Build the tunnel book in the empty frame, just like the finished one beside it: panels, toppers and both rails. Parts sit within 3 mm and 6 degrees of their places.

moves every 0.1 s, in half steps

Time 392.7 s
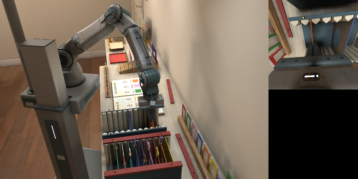C531 R511684485501600500401501486001e476577549

hold
R500500500
hold
hold
hold
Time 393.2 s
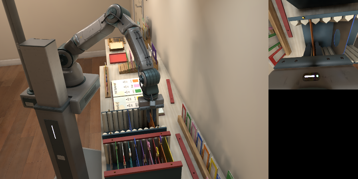C531 R510684485500600500401501486014e476577549

R500482500
R499462503
R497438516
R493422534
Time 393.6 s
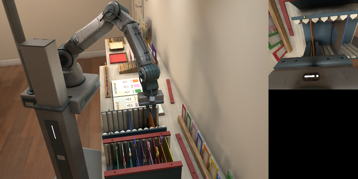C531 R510677486501600500401501486014e474573551

R490434565
R485458588501500502504
R484480604
R484494608
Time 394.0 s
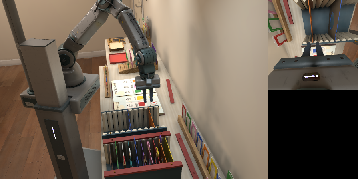C531 R507667503500600500401500486018e465562564

R481500611500500500500
R480500609
R482500609
R482500609
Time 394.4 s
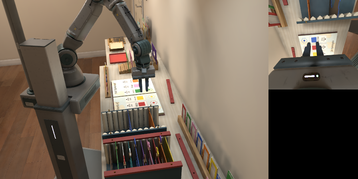C531 R503667527501600500401501486018e456555578

R483500611
R481498611
R483500611
R482500609
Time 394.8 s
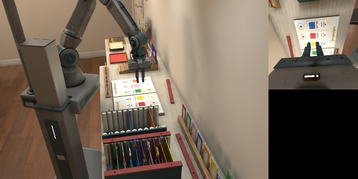C531 R499667548500600500401500486018e445550589

R482500609e454490549
R480500609
R483500611
R483500611
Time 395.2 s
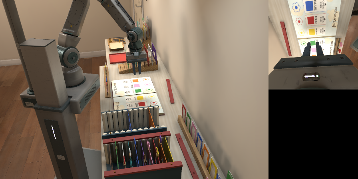C531 R494667574500600500401500486018e435548598

R482500609
R480500609
R481500611
R483500611
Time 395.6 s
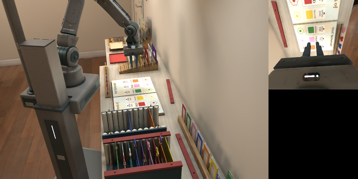C531 R490667598500600500401500486018e426548607

R483500611
R482500609
R482500609
R482500609
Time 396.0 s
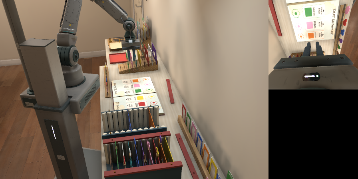C531 R486667621500600500401500486018e419551615

R481500611
R481500611
R482502609
R482502609
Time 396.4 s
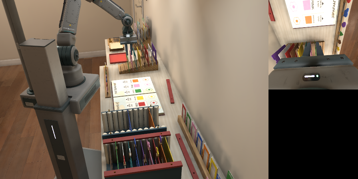C531 R481667645500600499401500486018e414556625

R482500609
R481500607
R485510593
R488520572
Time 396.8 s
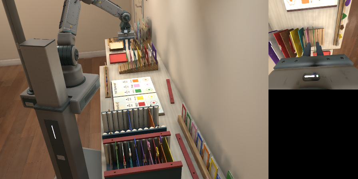C531 R477668667500600499401500486018e410564634

R492530543
R497534520
R499522504
hold
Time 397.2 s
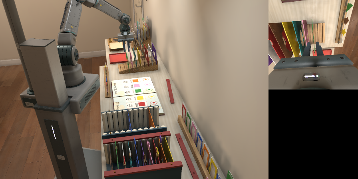C531 R476674673500600500401500486018e411568638

hold
hold
hold
R502508499
R502518499
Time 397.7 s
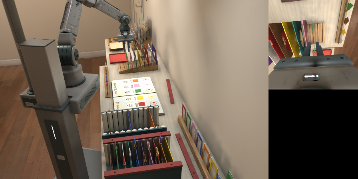C531 R476674673500600500401500486018e411568638

R500532500
R500538500e506522517
R501534497e505520515
R502522499e505512509
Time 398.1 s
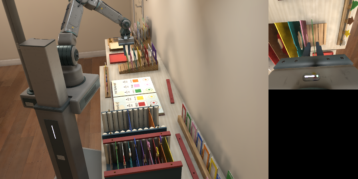C531 R476681673500600500401500486018e412572641

R500510500e504506505
hold
R500500500
R500500500501500502482
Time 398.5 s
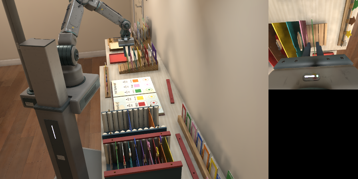C531 R476683673500600500401500486018e413573642

hold
R500500500500500500500
hold
hold
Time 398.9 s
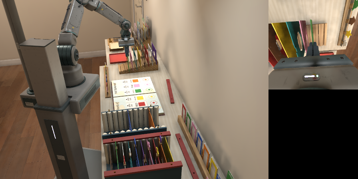C531 R476683673500600500401500486001e413573642

hold
R500482500
R499462498
R502438487
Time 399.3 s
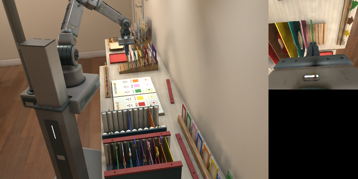C531 R476679673500600500401500486001e412571640

R503420473
R505410456
R508410440
R509412431
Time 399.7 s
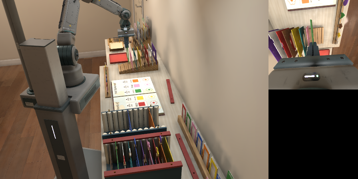C531 R478661664500600500401500486001e409560630

R507416425
R505428415
R501444404
R496466395
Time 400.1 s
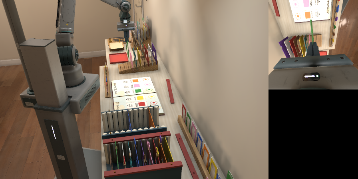C531 R479645646500600500401500486001e407548614

R493482392
R492492390
R492498388e495470421
R489500387e497474414
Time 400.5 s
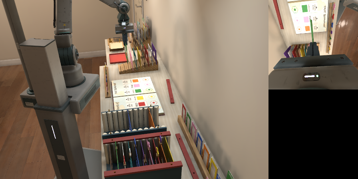C531 R477643622500600501401500486001e406540596

R489498387e500474400
R490498391e508478376
R492500395e521488346
R492502395e518500332
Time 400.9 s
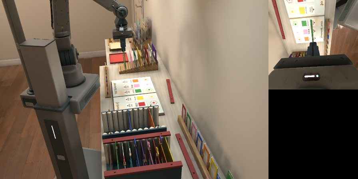C531 R475643599499600501401500486001e408536569

R492500388
R489498387
R490498389e468520401
R489498387e463522416
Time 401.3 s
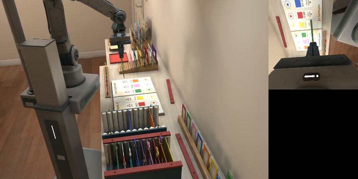C531 R473643575500600501401500486001e406539541

R491498386e458522430
R489498387e456522442
R487500388e458522447
R489500387e460522455
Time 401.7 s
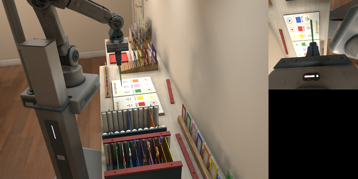C531 R471643551500600501401500486001e396545526

R491500386e462522460
R491498386e466524464
R489498387e470516477
R489498387e479506495
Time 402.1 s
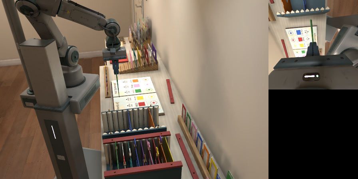C531 R470643529500600501401500486001e389550518

R492500388e489502500
R492500388e498500501
R491498386e507496502
R489498387e511498496
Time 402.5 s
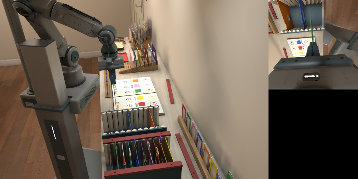C531 R467643502500600501401500486001e388550517

R490498391e519500495
R493508403497500499500e526500495
R496520423e530502494
R498530452e530502494
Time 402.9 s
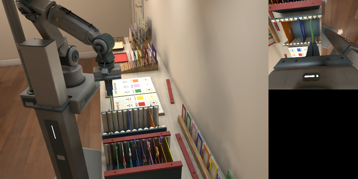C531 R466645481500600501401500486001e392551515

R498534477e526500497
R500524494e517498500
hold
hold
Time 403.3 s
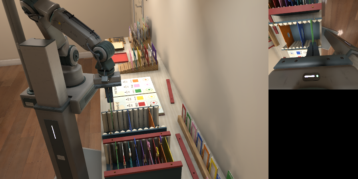C531 R466650478500600500401500486001e396551514

hold
hold
R500500500
Re517490517
Re529482528
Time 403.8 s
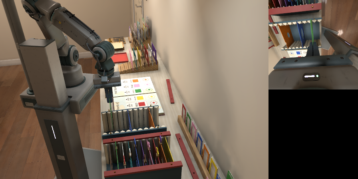C531 R465650478500600500401500486001e397550516

Re531482532
Re529484528
R501508502
R501518504
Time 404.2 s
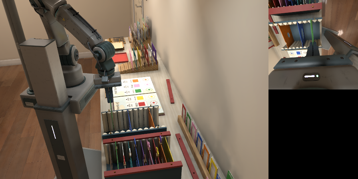C531 R466652479500600500401500486001e403547521

R501528502
R500534500
R501544502
R500556500
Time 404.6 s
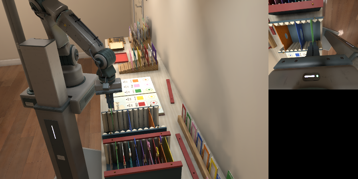C531 R466660479500600500401500486001e404549517

R500568500e523522470
R500576500e535522474
R501556502e530516483
R500524500
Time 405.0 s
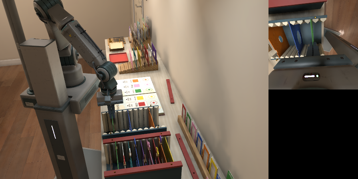C531 R466673479500600500401500486001e409554511

hold
hold
hold
hold
Re512494510
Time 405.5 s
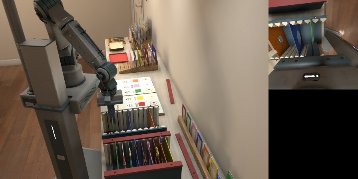C531 R466673479500600500401500486001e410554511

Re521490518
hold
hold
hold
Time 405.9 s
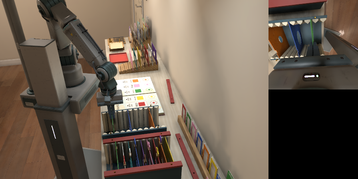C531 R466673479500600500401500486001e412553513

R501504502
R501518502e506516504
R500534500e506534506
R500540500e501542504
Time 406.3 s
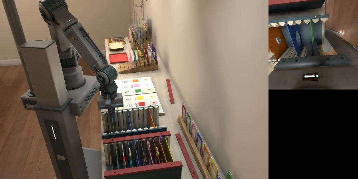C531 R466678479500600500401500486001e413556514

R500534500e499536503
R500522500e498524501
Re500508500
hold
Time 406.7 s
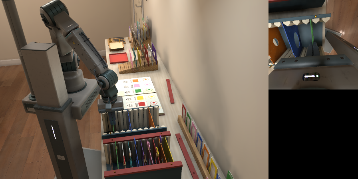C531 R466682479500600500401500486001e413562514

hold
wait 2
R503500503 B500500499
R504500505500498500500 B500500495
R507500508 B499500490
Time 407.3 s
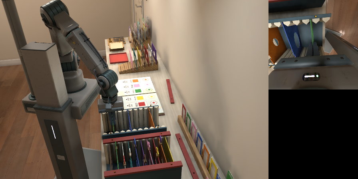C531 R466682479500600500401500486001e413561514

R508500510500498500500 B499500485
R507498508500498500500 B499500482
R507500508500496500500 B499500480
R507500508 B498500480
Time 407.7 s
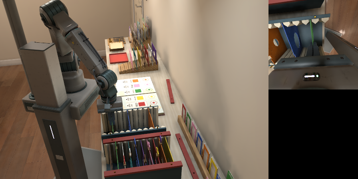C531 R465682478500600500401500487001e412561513

R507502508498498501500 B498500483
R508502510498496501500 B499500487
R510502511498496501500 B500500493
R510502511498496501500
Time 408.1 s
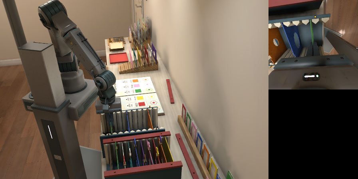C531 R464682477500600500401500488001e412561513

R510500511
R513500512500496500500
hold
hold
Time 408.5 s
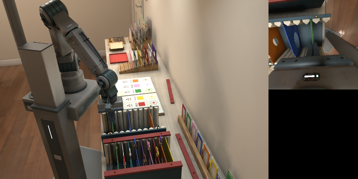C531 R465682479500600500401500487001e413561513

hold
hold
R501500502500500500500 B500500500
R501502502
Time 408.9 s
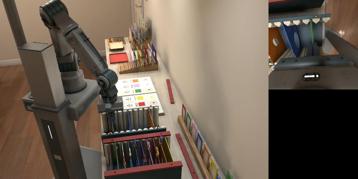C531 R465682479499600500401499487001e413561513

R501510502
R501516502e497510486
hold
hold
